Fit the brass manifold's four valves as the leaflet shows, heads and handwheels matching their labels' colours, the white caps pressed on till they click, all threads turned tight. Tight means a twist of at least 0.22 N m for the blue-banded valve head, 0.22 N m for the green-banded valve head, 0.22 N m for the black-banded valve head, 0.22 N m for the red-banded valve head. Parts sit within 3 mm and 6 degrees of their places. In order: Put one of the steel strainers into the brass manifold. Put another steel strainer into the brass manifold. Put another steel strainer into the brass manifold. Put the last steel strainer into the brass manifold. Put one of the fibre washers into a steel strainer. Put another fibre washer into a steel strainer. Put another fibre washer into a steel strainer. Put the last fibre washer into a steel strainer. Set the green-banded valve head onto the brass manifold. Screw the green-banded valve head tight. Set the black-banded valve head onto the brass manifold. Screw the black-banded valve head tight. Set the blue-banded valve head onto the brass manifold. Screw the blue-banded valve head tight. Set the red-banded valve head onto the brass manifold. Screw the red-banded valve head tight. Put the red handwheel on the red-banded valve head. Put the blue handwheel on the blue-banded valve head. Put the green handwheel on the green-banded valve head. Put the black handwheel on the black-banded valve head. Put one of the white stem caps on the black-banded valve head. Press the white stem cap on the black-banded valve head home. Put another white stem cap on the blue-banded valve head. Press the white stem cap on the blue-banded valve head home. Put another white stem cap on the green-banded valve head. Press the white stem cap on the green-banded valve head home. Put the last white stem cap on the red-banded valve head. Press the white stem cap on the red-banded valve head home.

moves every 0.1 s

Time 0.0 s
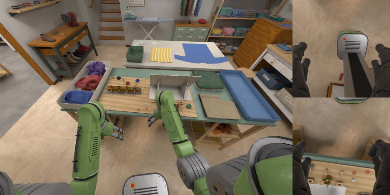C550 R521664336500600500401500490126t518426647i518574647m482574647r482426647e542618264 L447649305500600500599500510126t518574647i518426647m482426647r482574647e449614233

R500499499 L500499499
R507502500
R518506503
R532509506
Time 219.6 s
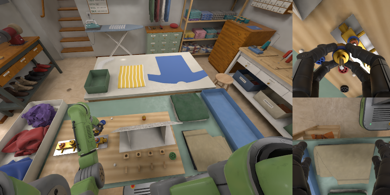C550 R620667263500600500401500490126t518426647i518574647m482574647r482426647e547620248 L412678324501600500450501414014t519514646i518485646m482488645r482512646e441640258

L468518481500494501500i501513495m501513495r501490496
L480516488500497501500i501513495m501513495r501490496
L491509494i501513495m501513495r501490496
Li501513495m501513494r501490496e501483496
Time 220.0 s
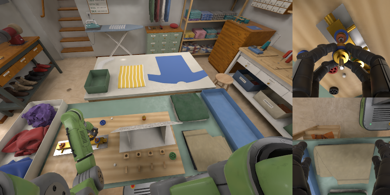C550 R620667263500600500401500490126t518426647i518574647m482574647r482426647e547620249 L404684320500600500454500411014t519514646i518485646m482488646r482512646e440643255

L500499499i501513495m501513494r501490496
Li501513495m501513494r501490496e501482497
Li501513495m501513494r501490496
Li501513495m501513494r501490496
Li501513495m501513494r501490496
L501499499i502513496m501513495r501490497
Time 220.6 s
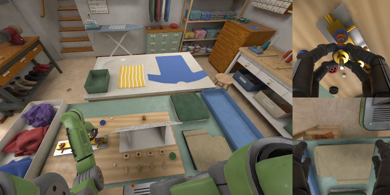C550 R620667263500600500401500490126t518426647i518574647m482574647r482426647e547620249 L404684319500600500454500411014t519514646i518485646m482488645r482512646e440643255

Li502513496m502513495r502490497
Li502513495m502513495r502490496
Li502513495m502513494r502491496
Li502513495m502513494r502491496
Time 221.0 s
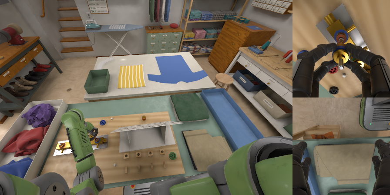C550 R620667263500600500401500490126t518426647i518574647m482574647r482426647e547620249 L404684319500600500454500411014t519514646i518484646m482487646r482512646e440643254

L504500497i502513495m502513494r502491496
L510501494i502513494m502513494r502491496
L512504493i502513494m502513494r502491496
L509507494i502513495m502513495r502491497
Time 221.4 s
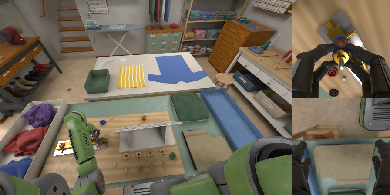C550 R620667263500600500401500490126t518426647i518574647m482574647r482426647e547620249 L408685318500600500454500411014t519514646i518485646m482488645r482512646e441644252

L505509496i502513496m502513495r502490497
L502510498i502513496m502513495r502490497
L500509500i502513495m502513494r502490496
L499509499i502514495m502513494r502491496
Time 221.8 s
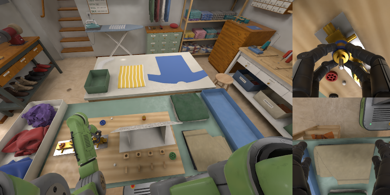C550 R620667263500600500401500490126t518426647i518574647m482574647r482426647e547620249 L409690317500600500454500411014t519514646i518484646m482487646r482512646e442645250

L499507499i502514495m502513494r502491496
L500503499i502513495m502513494r502491496
L499501499500500500500i502513495m502512495r502491497
Li502513495m502512495r502491497
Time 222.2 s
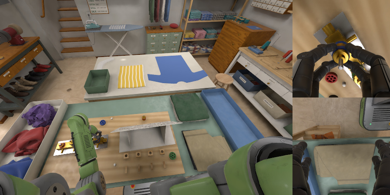C550 R620667263500600500401500490126t518426647i518574647m482574647r482426647e546620249 L409691317500600500454500411014t519514646i518484646m482488645r482511646e442645250

Li502513495m502512495r502491497
L499501499500512500500t499487494i502515494m502513494r502490496
L499501499500534500500i502515494m502514494r502490496
L499501499500550500500i502515494m502514494r502490496
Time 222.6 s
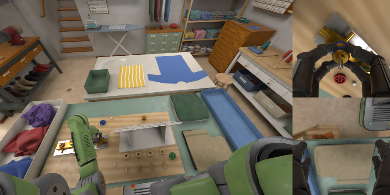C550 R620667263500600500401500490126t518426647i518574647m482574647r482426647e546620249 L409691317500600500427500431014t519514646i518484646m482488645r482511646e442645250

L500501499500555500500i502515494m502514494r502490496
L500501499500556500500i502516494m502514494r502490496
L499501499500556500500i502515494m502514494r502490496
L499501498500555500500i502516493m502514494r502490496
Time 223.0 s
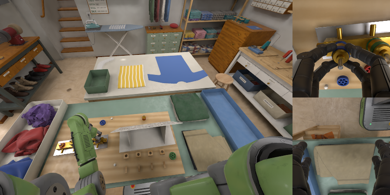C550 R620667263500600500401500490126t518426647i518574647m482574647r482426647e546620249 L409691317501600500400501508014t519514646i518484646m482488645r482511646e442643250

L499501498500555500500i502516493m502514494r502490496
L499501498500555500500i502516494m502514494r502490497
L498501498500556500500i502515494m502514494r502490496
L498501498500556501500i502516494m502514494r502490496
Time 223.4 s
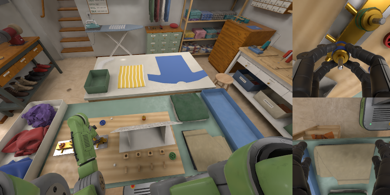C550 R620667263500600500401500490126t518426647i518574647m482574647r482426647e546620249 L409691317501600500438501579013t519514646i518484646m482488645r482511646e442642250

L498501498501555501500i502516494m502514494r502491496
L497501498501555500500i502516494m502514494r502491496
L497501498500556500500i502516494m502514494r502490496
L497501499500556501500i502516494m502514494r502490496
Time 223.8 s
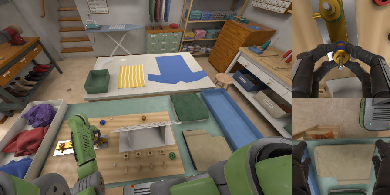C550 R620667263500600500401500490126t518426647i518574647m482574647r482426647e546620249 L409691317501600500517500599013t519514646i518484646m482488645r482511646e442640249

L497501499500555501500i502515494m502514494r502490496
L496501499500555500500i502515494m502514494r502490496
L496501499500555500500i502515494m502514494r502490496
L497501500501555500500i502516493m502513494r502490496
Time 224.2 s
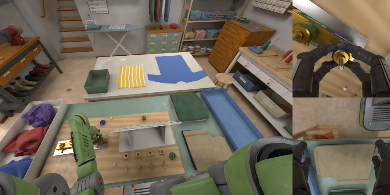C550 R620667263500600500401500490126t518426647i518574647m482574647r482426647e546620249 L409691317500600500584500555013t519514646i518485646m482489645r482512646e442638249

L497501500501556500500i502515494m502513495r502490496
L497501500500543500500i502515494m502513495r502490496
L497500501500521500500i502515494m502513495r502489496
Li502515494m502512495r502489496
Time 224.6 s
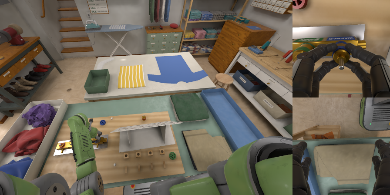C550 R620667263500600500401500490126t518426647i518574647m482574647r482426647e546620249 L409691317501600500600499508013t519514646i518485646m482489645r482512646e443636249

Li502515494m502512495r502489496
Li502515494m502512495r502489496
L498501501t499493497i501508497m501506497r501494498
Lt500501500i500501500m500501500r500499500
L498501501500499501500i500499500m500499500r500501500
